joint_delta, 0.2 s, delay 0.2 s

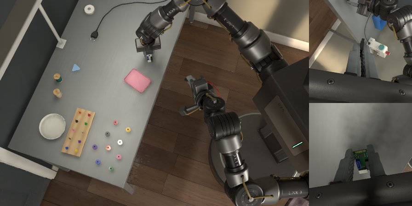R joints -34 130 -11 98 -35 26 -131, 417 -608 18, 0 0 -100, -95 30 0, 24. L joints 98 -16 -56 84 -67 -3 7, 380 -303 304, -7 -82 -57, -6 -57 82, 5. Torso joints 591. Camera 691 89 1472, -12 -30 -95, -90 44 -2

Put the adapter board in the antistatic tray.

R621513524539439608596476 L500499500499500500500496
